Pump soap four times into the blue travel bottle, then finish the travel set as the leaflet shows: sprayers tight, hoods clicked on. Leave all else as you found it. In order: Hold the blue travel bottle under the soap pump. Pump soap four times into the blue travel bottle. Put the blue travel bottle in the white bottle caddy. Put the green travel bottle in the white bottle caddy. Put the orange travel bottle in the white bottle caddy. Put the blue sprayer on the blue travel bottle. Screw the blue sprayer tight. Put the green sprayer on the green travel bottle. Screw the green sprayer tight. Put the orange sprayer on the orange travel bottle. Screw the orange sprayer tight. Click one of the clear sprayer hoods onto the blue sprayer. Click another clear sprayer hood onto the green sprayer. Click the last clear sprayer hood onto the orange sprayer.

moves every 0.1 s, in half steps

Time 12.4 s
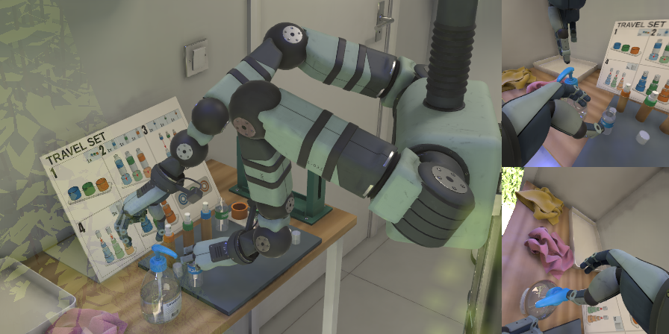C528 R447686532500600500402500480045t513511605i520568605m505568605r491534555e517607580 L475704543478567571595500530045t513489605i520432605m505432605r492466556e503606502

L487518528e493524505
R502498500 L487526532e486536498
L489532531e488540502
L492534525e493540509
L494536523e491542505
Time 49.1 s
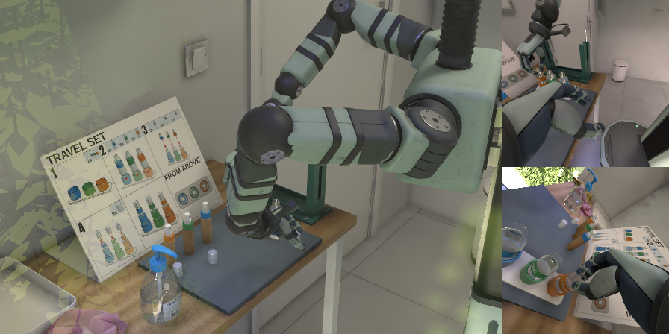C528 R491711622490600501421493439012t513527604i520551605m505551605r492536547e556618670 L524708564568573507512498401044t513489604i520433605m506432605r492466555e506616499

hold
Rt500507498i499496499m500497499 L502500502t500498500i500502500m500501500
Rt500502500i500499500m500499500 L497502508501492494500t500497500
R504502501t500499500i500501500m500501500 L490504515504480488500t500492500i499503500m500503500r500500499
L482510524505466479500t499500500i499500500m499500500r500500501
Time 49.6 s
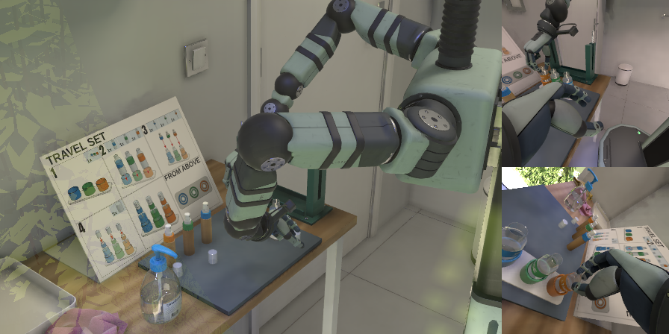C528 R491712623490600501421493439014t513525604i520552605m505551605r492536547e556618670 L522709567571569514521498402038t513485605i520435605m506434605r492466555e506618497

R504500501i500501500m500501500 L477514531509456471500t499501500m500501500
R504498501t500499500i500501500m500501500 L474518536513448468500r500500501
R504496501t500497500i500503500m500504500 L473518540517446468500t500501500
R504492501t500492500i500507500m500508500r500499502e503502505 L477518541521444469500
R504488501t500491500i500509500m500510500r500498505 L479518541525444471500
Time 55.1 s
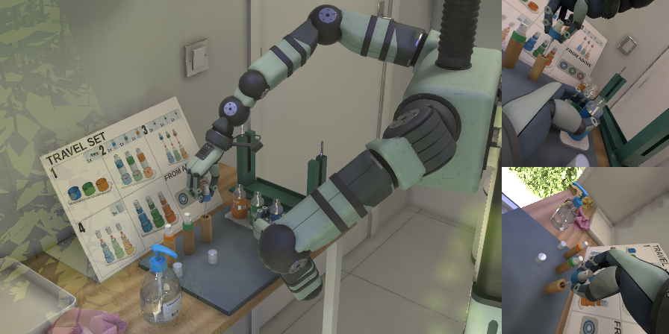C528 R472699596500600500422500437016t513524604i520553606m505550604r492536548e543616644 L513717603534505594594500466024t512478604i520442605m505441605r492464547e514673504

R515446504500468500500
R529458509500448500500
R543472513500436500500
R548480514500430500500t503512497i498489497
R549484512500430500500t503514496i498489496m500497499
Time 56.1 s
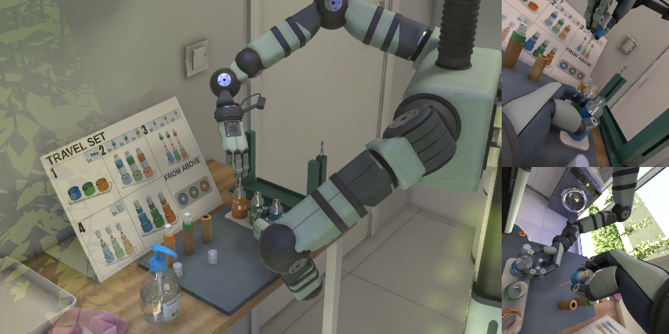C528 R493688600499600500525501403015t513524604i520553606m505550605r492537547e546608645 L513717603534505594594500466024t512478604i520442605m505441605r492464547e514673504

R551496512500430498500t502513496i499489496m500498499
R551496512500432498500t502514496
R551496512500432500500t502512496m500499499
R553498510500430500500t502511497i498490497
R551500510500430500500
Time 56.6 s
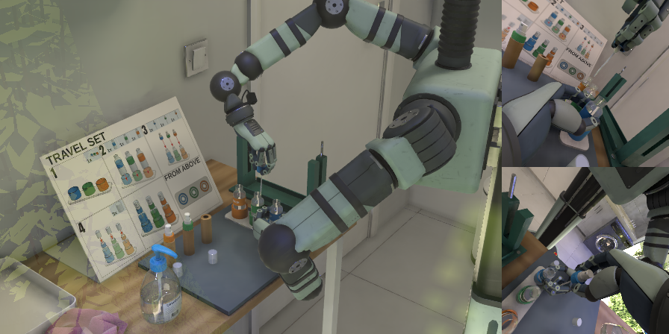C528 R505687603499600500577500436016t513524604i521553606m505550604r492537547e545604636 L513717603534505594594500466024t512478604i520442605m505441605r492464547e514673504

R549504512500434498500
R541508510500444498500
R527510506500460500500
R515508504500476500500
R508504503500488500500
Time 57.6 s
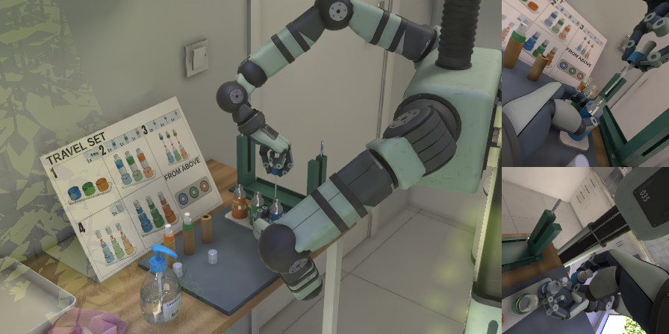C528 R513690605501600502596500471016t513524604i520553606m505550604r492537547e545602625 L513717603534505594594500466024t512478604i520442605m505441605r492464547e514673504

R506512501504500499500
R504522501
R504536499
R502546498
R502552498
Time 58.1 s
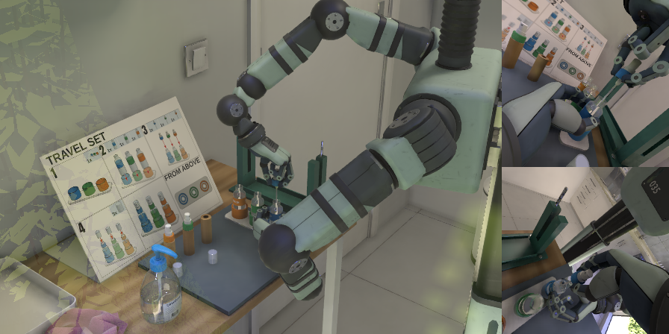C528 R513698605502600503596499471016t513524604i520553606m505550604r492537547e543607623 L513717603534505594594500466024t512478604i520442605m505441605r492464547e514673504

R502552498
R502540498
R502526500
R504514501t503511497i498489496m500499500
R504506501
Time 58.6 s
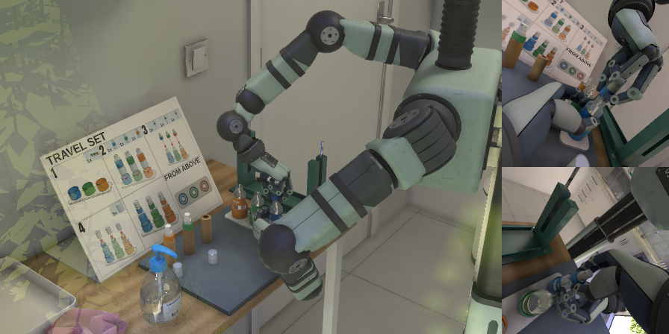C528 R513706604501600503596499471016t513523604i520553606m505550605r492537547e541613622 L513717603534505594594500466024t512478604i520442605m505441605r492464547e514673504

hold
hold
R502500500498500502500
R502502500495500503500
R502504500495500503500
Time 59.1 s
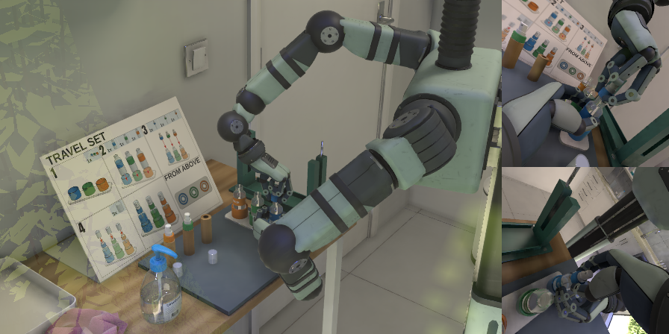C528 R513707604500600501596500471016t513523604i520553606m505550605r492537547e541613622 L513717603534505594594500466024t512478604i520442605m505441605r492464547e514673504

R504504501
R504506501
R504506501
R502506500
R502506502t503514496i498489496
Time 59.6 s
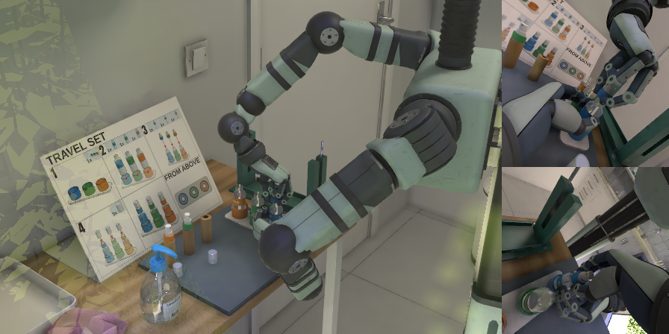C528 R513708604500600501596500471016t513523604i520552605m505550604r492537547e541614622 L513717603534505594594500466024t512478604i520441605m505441605r492464547e514673504

R504506503t503515496i498488496m500498500
Rt503517495i497487495
hold
Rm500498499
hold
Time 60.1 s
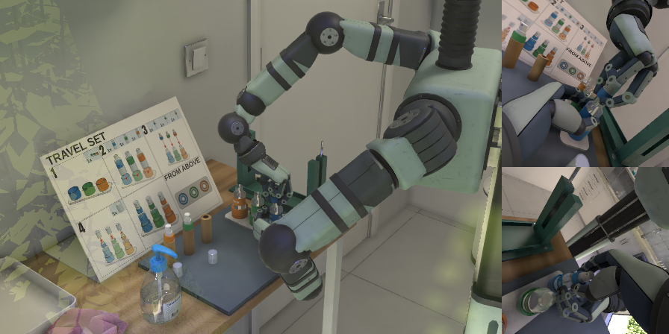C528 R513708604500600501596500471015t513523604i519552605m505549605r492537547e541614622 L513717603534505594594500466024t512478604i520441605m505441605r492464547e514673504

R504498503
R504492503
hold
R502498500t503512497i499490497m500501501
R502504500
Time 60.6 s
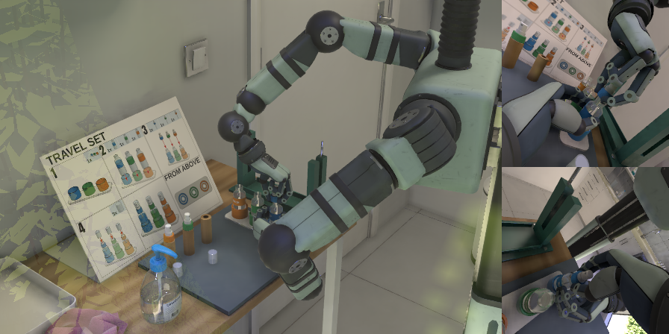C528 R513708604500600501596500471016t513523604i519553605m505550605r492537547e541614622 L513717603534505594594500466024t512478604i520441605m505441605r492464547e514673504

R504506501t502512497
R504506501m500499499
Rt502513496i499489496m500498499
Rt502515496i499488496
Rt502517495i499487495m500497499
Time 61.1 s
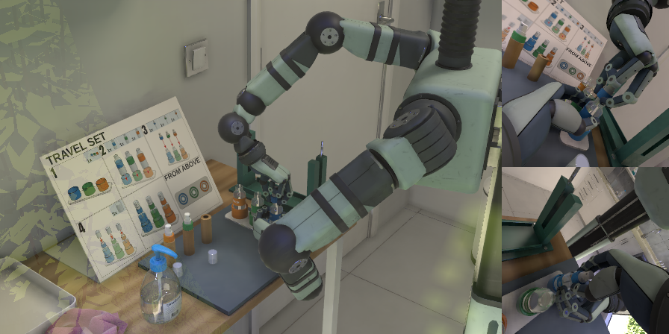C528 R513708604500600501596500471015t513523604i520552605m505550605r492537547e541614622 L513717603534505594594500466024t512478604i520441605m505441605r492464547e514673504

R504504503
hold
hold
R504498501
R504494501
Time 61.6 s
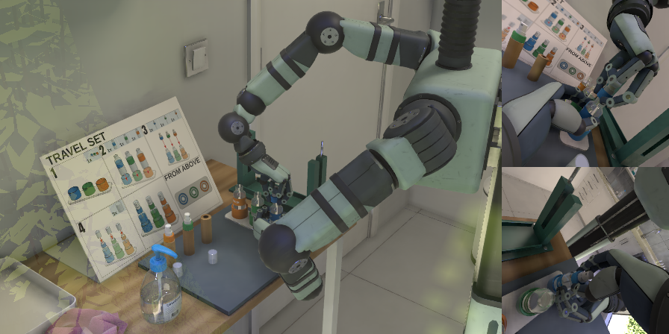C528 R513708604500600501596500471015t512523604i521552605m505550605r492537547e541614622 L513717603534505594594500466024t512478604i520441605m505441605r492464547e514673504

hold
R502500500t503512497i497490497m500501500
R502504500
R504506501m500499500
R504506501t504512497
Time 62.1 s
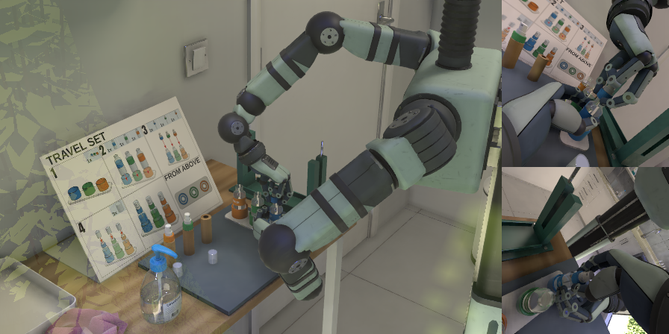C528 R513708604500600501596500471016t512523604i520553605m505551605r492537547e541614622 L513717603534505594594500466024t512478604i520441605m505441605r492464547e514673504

R504506501t504514496i498488496m500497499
Rt504516496
Rt504517495i498487496m500497499
hold
hold
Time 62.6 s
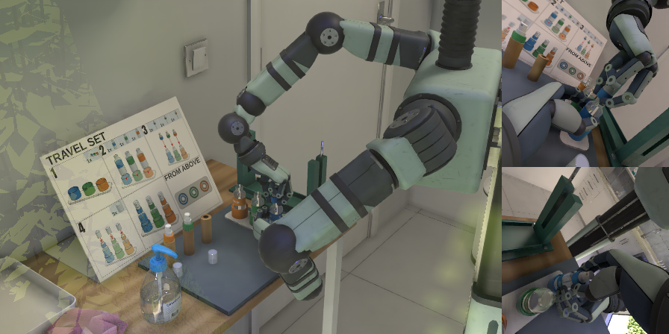C528 R513708604500600501596500471015t513523604i520552605m505550605r492537547e541614622 L513717603534505594594500466024t512478604i520441605m505441605r492464547e514673504

R504500501
R504494501
hold
R504500501t503513497i498488496m500499500
R504504501t502510498i499491497m500501500
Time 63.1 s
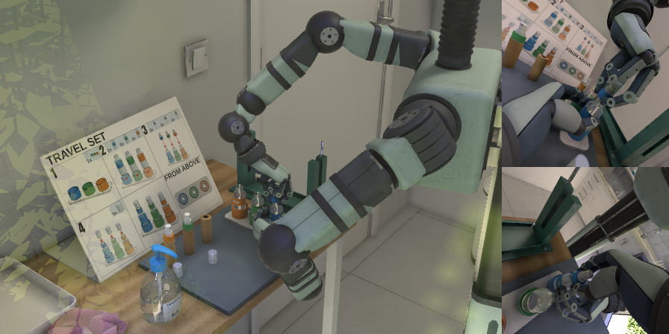C528 R513708604500600501596500471016t514523604i520553606m505550605r492537547e541614622 L513717603534505594594500466024t512478604i520442605m505441605r492464547e514673504

R504506501t501509498i499492497
R504506501
R502506500
R502506502t502514496i498489497m500498499
Rt502517495i498488496m500496499
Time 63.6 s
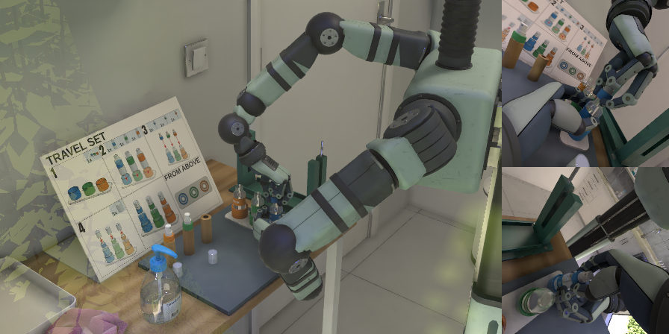C528 R513708604500600501596500471016t513523605i520553605m505550605r492537547e541614622 L513717603534505594594500466024t512478604i520442605m505441605r492464547e514673504

hold
R504504501
hold
R504498501
R504492501
hold
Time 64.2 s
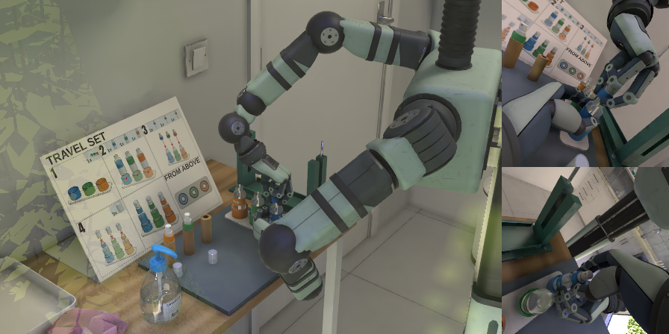C528 R513708604500600501596500471015t513523605i520552605m506550605r492537547e541614622 L513717603534505594594500466024t512478604i520442605m505441605r492464547e514673504

R502500500t502511497i499491497m500500499
R502504500t503510498
R502506500
R504506501t503511497m500499500
Rt502513496i498490497
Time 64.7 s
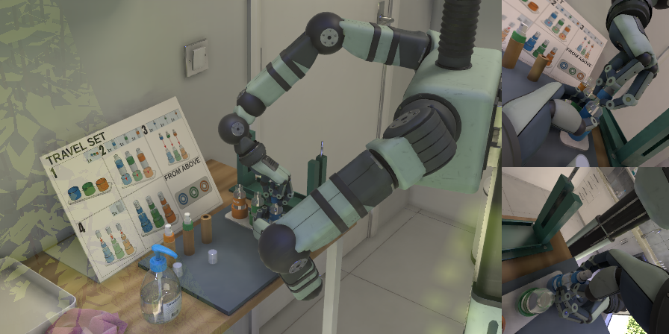C528 R513709604500600501596500471016t513523605i521552605m506551605r492537547e541614622 L513717603534505594594500466024t512478604i520442605m505441605r492464547e514673504

Rt502515496i498489497m500498500
R502504502t503516495i497488496m500497499
Rt503514496i497488496
Rt503507499i498493498m500499500
hold
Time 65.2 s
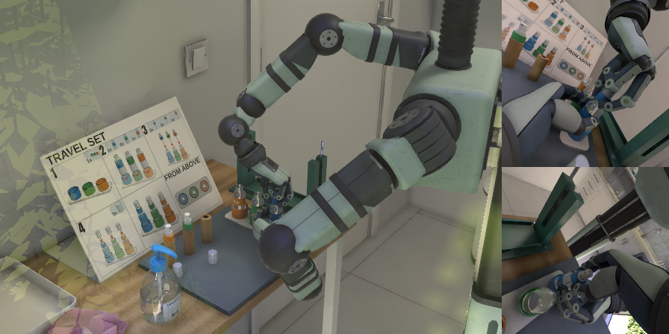C528 R513709604500600501596500471016t513524604i520553606m506551605r492537547e541615622 L513717603534505594594500466024t512478604i520441605m505441605r492464547e514673504

Rt502508498i499491497m500499499
Rt501507498i499493498m500500499
Rt501505498i499494498r500499501
Rt500503499r500499502
Rt501508498i499492497m499498499
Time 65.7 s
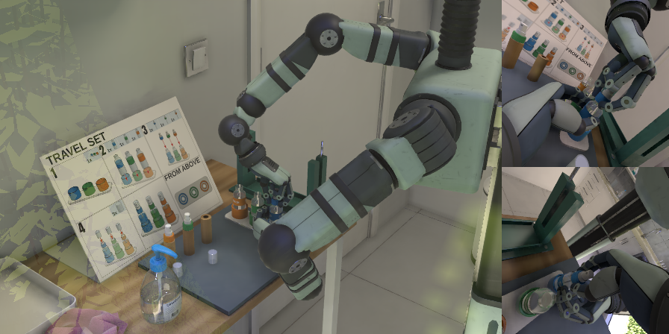C528 R513709604500600501596500471017t513523604i520554606m506551605r492536548e541615622 L513717603534505594594500466024t512478604i520441605m505441605r492464547e514673504

Rt501512497i499490497m499496499
Rr500500499
hold
Ri498490497m500498499
Rr500501499
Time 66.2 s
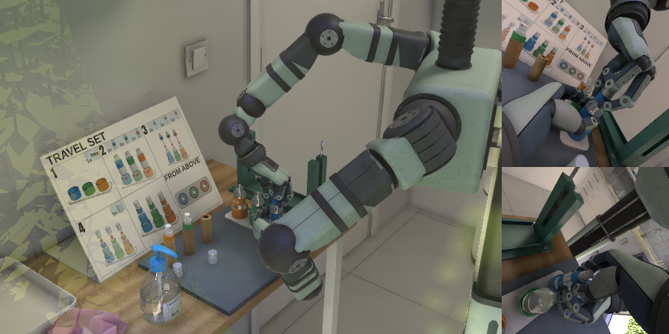C528 R513709604500600501596500471016t513524604i520553606m505550605r492536548e541615622 L513717603534505594594500466024t513478604i520441605m505441605r492464547e514673504

hold
R504500501t501509498i499491497m500499499
R504500501500508500500
R502500500500530500500
R502498500500556500500
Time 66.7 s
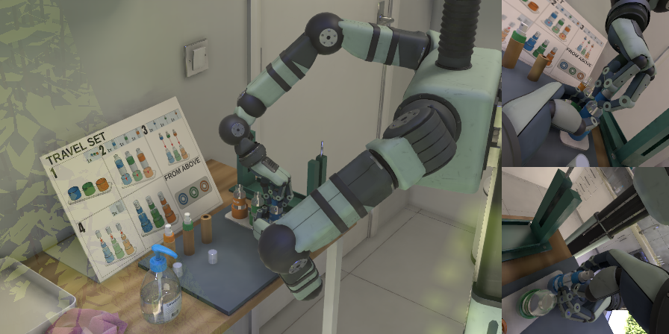C528 R513710604500600501593500463016t512523604i521553606m505551605r492537547e541615624 L513717603534505594594500466024t512478604i520441605m505441605r492464547e514673504

R504498503498584500500
R504498503498604502500 Lt503463481i498520493
R504498501500612500500t504509498
R504498499500614500500t505511497i498491497m500498499e533480596
R502498498500612500500t505513497m500497499
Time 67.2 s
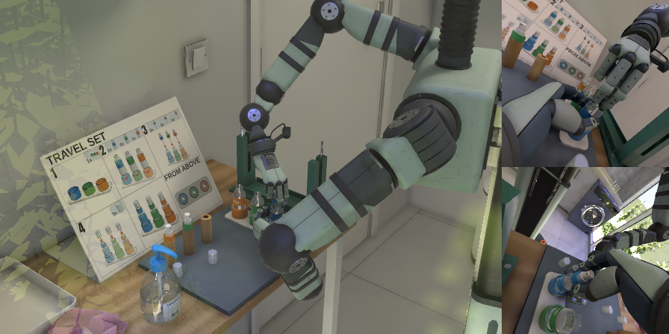C528 R513710604500600501529501404016t512523604i521552605m505551604r492537547e546609647 L513717603534505594594500466024t511478604i520442605m505441605r492464547e514673504

R502498498500612500500t505514496i498490497
R502498498500614500500
R502498498500614502500
R502498498500612502500 Lt505463481i497518494
R503498496500608502500
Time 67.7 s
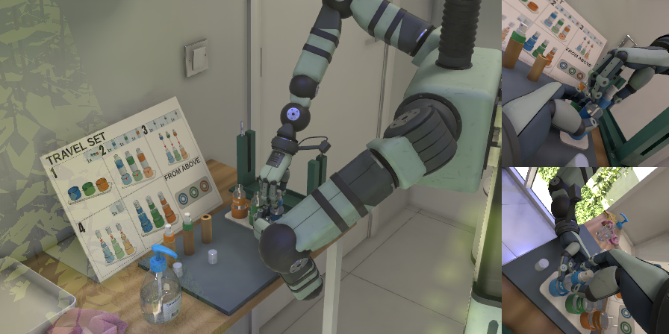C528 R513710604501600501434501425015t512523604i520552606m505550604r492537547e553605658 L513717603534505594594500466024t511478604i520442605m506441605r492464547e514673504

R503500496500598502500e484500471
R503500496500588500500e477518468
R503500496500584500500
R503502496500582500500e463510411
R503500494500580500500e465518403
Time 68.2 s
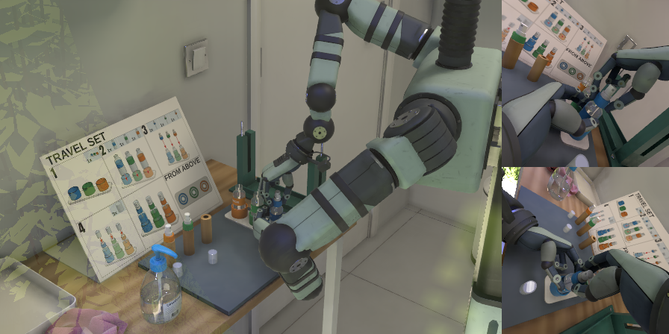C528 R513710604500600500400500496015t512523604i520552606m505550604r492537547e547606645 L513717603534505594594500466024t511478604i519442605m506441605r492464547e514673504

R503500494500586500500
R503502496502594500500t506514496i498489496
R503500496502590500500t503507498i499494498m500499499
R503500496502576500500t500501500i500501500m500499500 Lt506463482m499520491
R502502498500550500500t500499500m500501500
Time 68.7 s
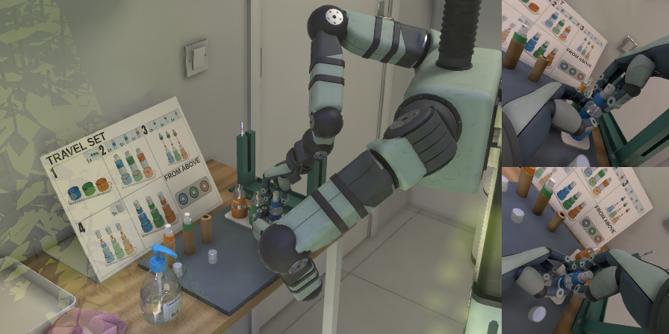C528 R513710604500600500424500565017t511523604i521553606m505551604r492537547e541612623 L513717602534505594594500466024t511478604i519442605m505441605r492464547e514673504

Ri500501500
R504500499500492498500t502499500i500501500m500501500
R504500499502466498500t502499500i500501500m500501500
R502500498500440500500t501495500i500505500m500505500
R502500498500418500500t501495500i499508500m500509500r500499504
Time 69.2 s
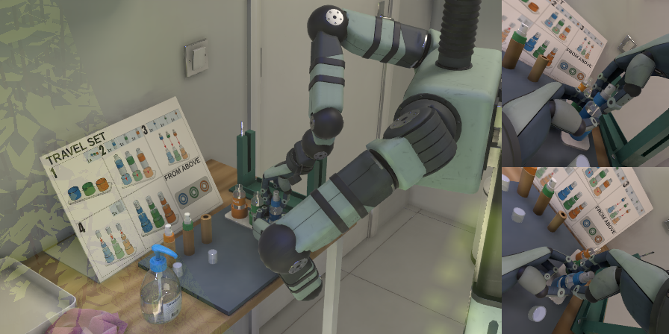C528 R513710604500600500416500554022t512520604i521555606m505554605r492537547e542610625 L513717602534505594594500466024t512478604i519442605m506441605r492464547e514673504

R504500501500408500500t501497500i499506500m500510500
R504500503500412500500m500506500r500499504e525476601
R504500503498416500500m500501500r500499504
R502498500498418500500r500499504
R502496500500418500500r500499503
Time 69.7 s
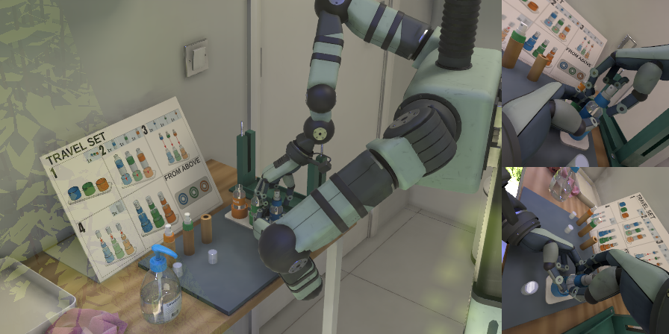C528 R513710604501600501402501480032t513517604i520561606m505562605r492535553e548606649 L513717603534505594594500466024t512478604i519442605m506441605r492464547e514673504

R500496500500416502500r500499502
R500498500498406500500
R502500500498394500500
R502500500498388500500
R502500500498386500500
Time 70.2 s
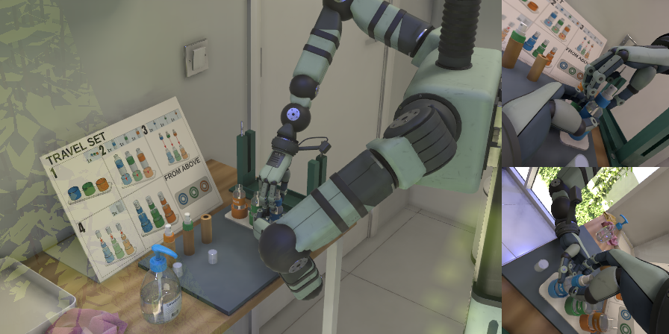C528 R513710604500600501451500413032t513517604i520561606m505562605r492534555e553608660 L513717603534505594594500466024t512478604i519442605m506441605r492464547e514673504

R502500500500386500500
R502500500500386500500
R504500501500386498500
R504500501500386498500
R504498501500388500500
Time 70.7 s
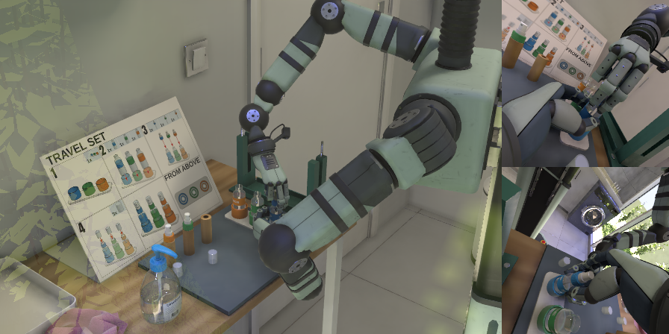C528 R513710604500600500549500413032t513517604i520561606m505562605r492534555e544611643 L513717603534505594594500466024t512478604i519442605m506441605r492464547e514673504

R504498499500388500500
R504500501500406500500
R504500501500430498500
R504498503500458500500
R504498503500480500500
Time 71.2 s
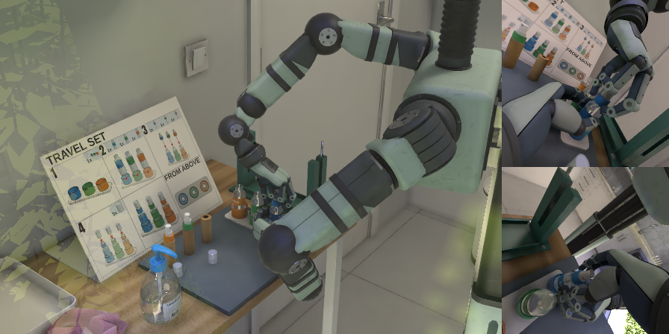C528 R513710604500600500595500469032t513517604i520561606m505562605r492534555e541615623 L513717603534505594594500466024t512478604i519442605m506441605r492464547e514673504

hold
R504500503
hold
hold
R508498501502502502500i500498499
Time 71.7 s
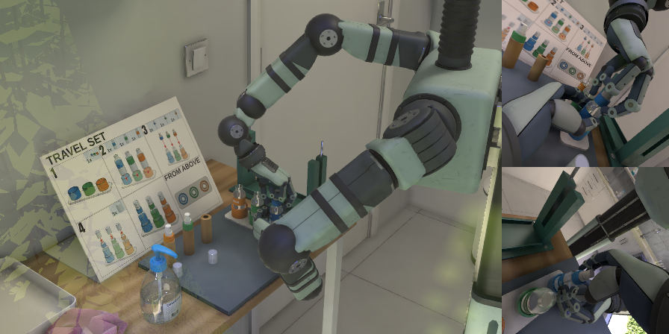C528 R513710604500600500596500471032t513517604i520561606m505562605r492534555e541615622 L513717603534505594594500466024t512478604i519442605m506441605r492464547e514673504

R512498504502504502500t500504500i500494499m500497500
R510498504500506500500t500508500i500494500m500493501
R506498503498506500500t500505500m500491500
R504500503500504500500t500499500i500496500m500496500
R504500501500508500500t500501500i500498500m500498500
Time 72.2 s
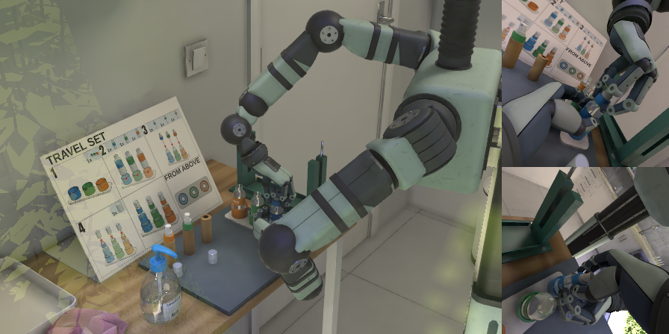C528 R514710604500600500594500467022t513520605i520555605m505554605r492534555e541614623 L513717603534505594594500466024t512478604i519442605m506441605r492464547e514673504

R504500499500526500500t500506499i500498499m500499499
R502498500500548500500t501512498i500497499m500497499r500500498
R504498503500578500500t501516496i499495498m500495498
R504498503500600500500r500500497e520486604
R504498501498612502500t503514496i499493498m500495498
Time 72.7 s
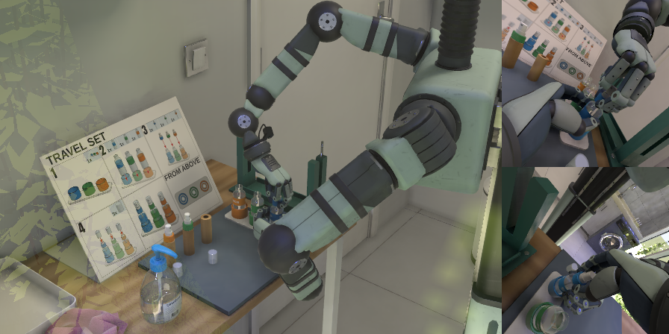C528 R514710604500600501565501424017t510523604i520553605m505552604r492534553e543611638 L513717603534505594594500466024t512478604i519442605m506441605r492464547e514673504

R504498499498614502500t504514496r500500498
R504498499500614500500t505514496r500500498
R504498499500614500500r500500498
R504498499498614500500r500500498
R504498499498614500500
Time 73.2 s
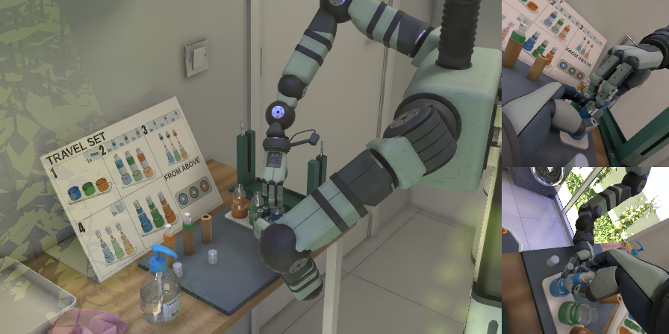C528 R514710604500600501470501405016t510524604i520552605m505552604r492534550e552608659 L513717603534505594594500466024t512479604i519442605m506441605r492464547e514673504

R504498499500614500500t505514496r500500498e510496514
R504498499500612500500
R504500499500600502500e482504471
R505500497500588502500t506513496r500501499e475516466
R505500497500582500500e466514444
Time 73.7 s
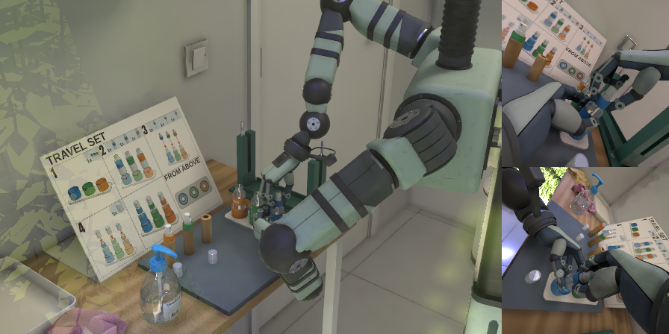C528 R514710604500600500406500467016t511524604i520553605m505552604r492534548e551608657 L513717603534505594594500466024t512479604i519442605m506441605r492464547e514673504

R504500499500578498500
R505500497502578500500
R505500497502576500500t502508498i499494498m500496499e466520397 Lt507462481
R505498497502570502500t500502500i500498500m500499500
R504500499500556500500t499499500i499500500m500501500
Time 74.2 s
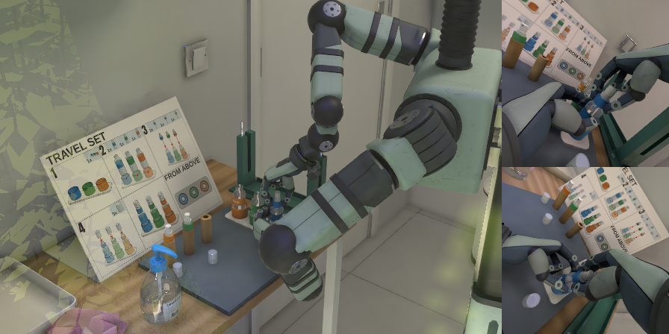C528 R514710604500600500405500533017t512524604i521554605m505553605r492535548e542611635 L513717602534505594594500466024t512479604i519442605m506441605r492464547e514673504

R504500501500530500500i500501500
R504500501500502500500t501499500m500500499
R504500501502474500500t501499500i500501500m500500499
R504500501500454500500t500496500i500503500m500503500e509496556
R504500501500436500500t500495500i499505499m500506500r500499503
